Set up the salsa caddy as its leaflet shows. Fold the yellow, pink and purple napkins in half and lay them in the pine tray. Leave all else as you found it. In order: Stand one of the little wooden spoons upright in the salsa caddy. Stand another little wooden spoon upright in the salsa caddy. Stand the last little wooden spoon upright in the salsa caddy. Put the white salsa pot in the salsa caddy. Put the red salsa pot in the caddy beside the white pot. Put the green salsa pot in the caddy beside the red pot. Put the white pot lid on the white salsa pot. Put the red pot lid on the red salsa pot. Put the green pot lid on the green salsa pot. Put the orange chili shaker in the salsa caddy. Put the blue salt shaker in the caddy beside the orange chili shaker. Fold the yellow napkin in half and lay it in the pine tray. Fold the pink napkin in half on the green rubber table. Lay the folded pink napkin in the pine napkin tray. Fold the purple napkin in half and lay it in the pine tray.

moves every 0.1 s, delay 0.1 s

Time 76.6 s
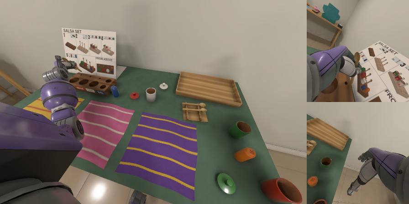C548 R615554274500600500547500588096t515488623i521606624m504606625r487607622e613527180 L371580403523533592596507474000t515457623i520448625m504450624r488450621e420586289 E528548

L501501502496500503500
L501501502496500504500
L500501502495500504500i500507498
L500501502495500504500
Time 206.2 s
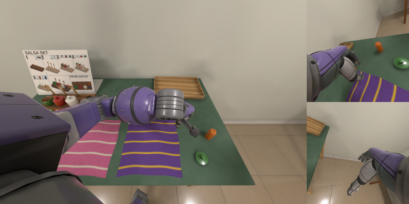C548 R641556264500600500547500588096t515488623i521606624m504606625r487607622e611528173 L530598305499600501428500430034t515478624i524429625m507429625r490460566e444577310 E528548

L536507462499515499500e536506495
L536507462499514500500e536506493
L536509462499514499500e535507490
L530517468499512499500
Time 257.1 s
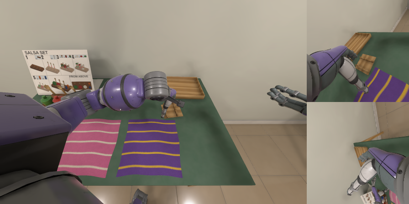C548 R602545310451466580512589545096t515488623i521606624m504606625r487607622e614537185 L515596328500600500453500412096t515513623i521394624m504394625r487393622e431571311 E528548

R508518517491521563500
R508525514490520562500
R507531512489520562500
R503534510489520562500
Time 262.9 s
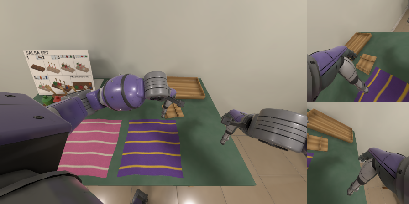C548 R571597299500600500547500588096t515488623i521606624m504606625r487607622e613532226 L515596328500600500453500412096t515513623i521394624m504394625r487393622e431571310 E528548

B494512506
B494514507
B493517507
B491519508
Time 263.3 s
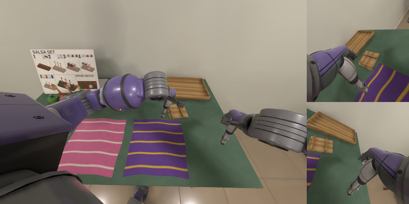C548 R571597299500600500547500588096t515488623i521606624m504606625r487607622e613532226 L515596328501600500453500412096t515513623i521394624m504394625r487393622e431571311 E528548

B490521510
B489523512
B489525512
B488527513
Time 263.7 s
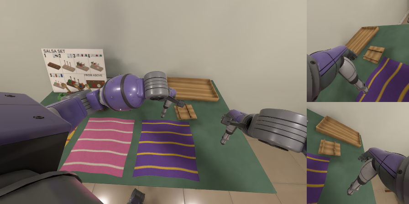C548 R571597299500600500547500588096t515488623i521606624m504606625r487607622e613532226 L515596328501600500453500412096t515513623i521394624m504394625r487393622e431571311 E528548

B487528514
B486530515
B485531515
B484533515
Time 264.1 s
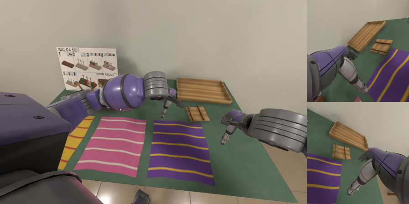C548 R571597299500600500547500588096t515488623i521606624m504606625r487607622e611532227 L515596328501600500453500412096t515513623i521394624m504394625r487393622e429571310 E528548

B484535516
B484536517
B483536518
B482537518
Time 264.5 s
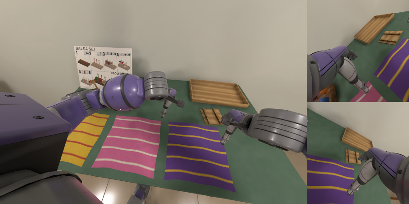C548 R571597299500600500547500588096t515488623i521606624m504606625r487607622e614532226 L515596328501600500453500412096t515513623i521394624m504394625r487393622e431571311 E528548

B482539519
B482539519
B481540519
B481540519
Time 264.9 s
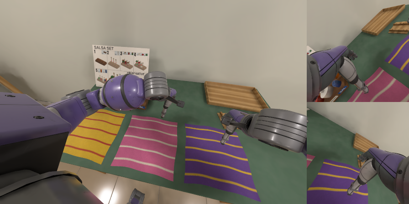C548 R571597299500600500547500588096t515488623i521606624m504606625r487607622e614532226 L515596328501600500453500412096t515513623i521394624m504394625r487393622e431571311 E528548

B481540519
B481541520
B481540519
B481541520
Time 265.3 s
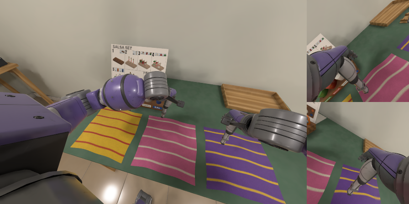C548 R571597299500600500547500588096t515488623i521606624m504606625r487607622e611532227 L515596328501600500453500412096t515513623i521394624m504394625r487393622e428571310 E528548

R500500500 B481540520
B482539519
B482538518
B482538518
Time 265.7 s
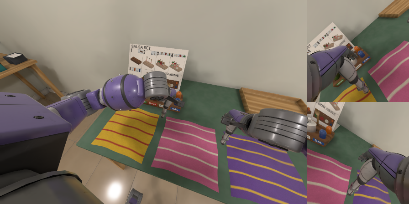C548 R571597299500600500547500588096t515488623i521606624m504606625r487607622e614532226 L516596328501600500453500412096t515513623i521394624m504394625r487393622e432571311 E528548

B483536517
B483536517
B484535517
B485533516
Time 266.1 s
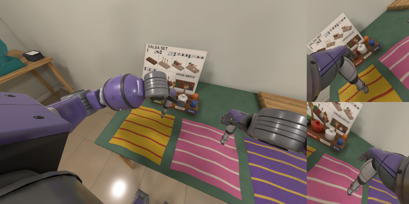C548 R571597299500600500547500588096t515488623i521606624m504606625r487607622e613532226 L515596328501600500453500412096t515513623i521394624m504394625r487393622e431571311 E528548

B485533516
B485531515
B486529514
B488527513
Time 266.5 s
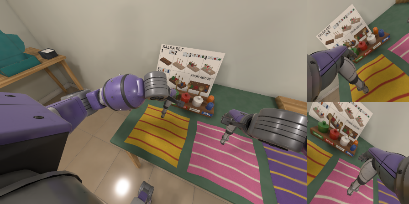C548 R571597299500600500547500588096t515488623i521606624m504606625r487607622e613532226 L515596328501600500453500412096t515513623i521394624m504394625r487393622e431571310 E528548

B488525512
B489523511
B490522510
B491520509
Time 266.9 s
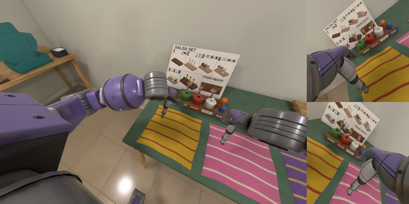C548 R571597299500600500547500588096t515488623i521606624m504606625r487607622e613532226 L515596328501600500453500412096t515513623i521394624m504394625r487393622e431571310 E528548

B492517509
B493515508
B494513506
B495511505
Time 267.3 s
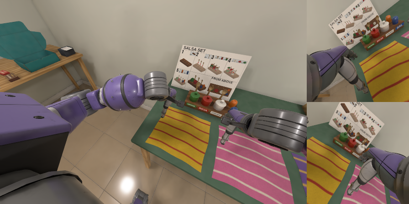C548 R571597299500600500547500588096t515488623i521606624m504606625r487607622e613532226 L515596328501600500453500412096t515513623i521394624m504394625r487393622e430571311 E528548

B497508504
B498506503
hold
hold
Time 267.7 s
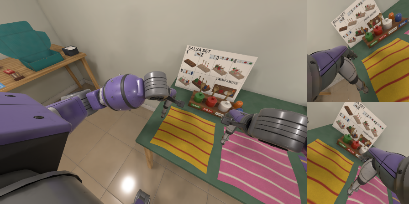C548 R571597299500600500547500588096t515488623i521606624m504606625r487607622e614532226 L515596328501600500453500412096t515513623i521394624m504394625r487393622e432571311 E528548

hold
hold
hold
hold
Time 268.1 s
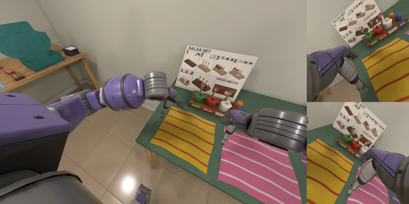C548 R571597299500600500547500588096t515488623i521606624m504606625r487607622e613532226 L515596328500600500453500412096t515513623i521394624m504394625r487393622e431571311 E528548

hold
E498500
E483507
E456519
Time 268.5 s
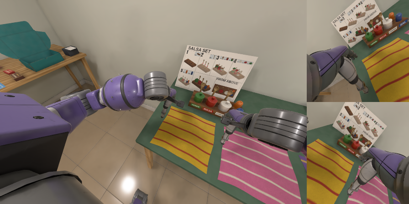C548 R570597299500600500546500589096t515488623i521606624m504606625r487607622e613532227 L515596328501600500454500411096t515513623i521394624m504394625r487393622e431571310 E528548

E426532
E408539
E408539
E432529
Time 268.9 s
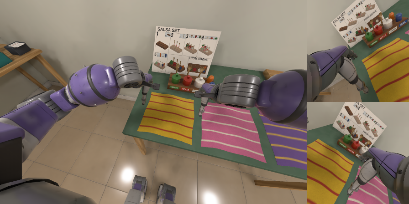C557 R541594322500600500512500599096t515488623i521606624m504606625r487607622e607529269 L479593330501600500487500401096t515513623i521394624m504394625r487393622e407568284 E507557

hold
hold
hold
hold
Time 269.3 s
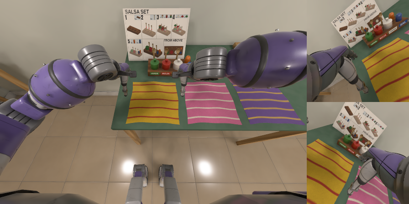C560 R529593328500600500500500600096t515488623i521606624m504606625r487607622e601528284 L467592328501600500500500400096t515513623i521394624m504394625r487393622e401567273 E500560

hold
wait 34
R500505500t500505501i500495501m500495500r500495500 L501505500t500489501i500510501m500506500r500505500
R499510499t500510501i500490501m500489500r500489500 L501511500t500484501i500515501m500511500r500511500
R498516499t500511501i500488501m500488500r500488500 L502516500t500484501i500515501m500512500r500512500
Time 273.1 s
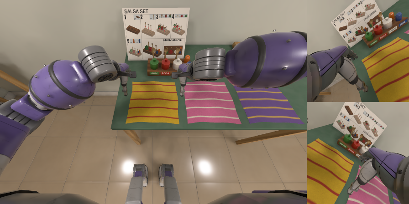C560 R529594328500600500499500600096t515491624i521602625m504603625r488603622e601528284 L467594328501600500500500400092t515506624i521401625m504397625r487396622e401568272 E500560

R498520499501501500500t500513500i500488500m500488500r500488500 L502520500501501500500t500493500i500506500m500512500r500512500
R499522499t500503500i500499500m500499500r500494500 L503522500m500501500r500509500
R499521499t500509500i500496500m500498500r500494500 L502522499t500491500i500506500m500501500r500507500
R498521499t500503500i500498500m500498500r500498500 L503522499t500497500i500503500m500503500r500501500
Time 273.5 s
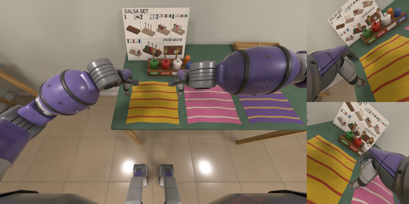C560 R529603327500600501500499600074t515503624i521592626m504593625r488590622e600533285 L468602328501600501499501400071t515495624i521410625m504408625r488411622e401571269 E500560

R498521499t500504500i500496500m500495500r500497500e495510503 L503522500i500503500m500505500r500502500
R498521499501501500500i500497500m500495500e494509503 L503521500501501500500m500505500r500501500
R498521498t500506500m500499500e494511502 L502521500
R498521499t501517499i500492500m500496500e495512502 L502521500
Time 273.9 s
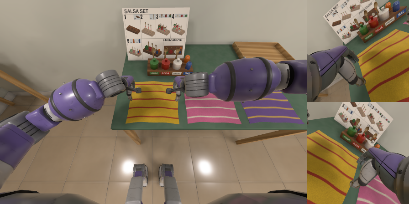C560 R527613327500600502501498600064t515508624i521587626m504588625r488587622e597540286 L469613328500600502499502400063t515492624i521414625m504413625r488413622e402575266 E500560

R499522499t500502500i500499500m500499500e495513501 L503522500
R499521499t499494500m500499500e495513501 L502522500
R499520500501500500500t499490500e495511500 L501521500
R500517499e496509500 L500517499
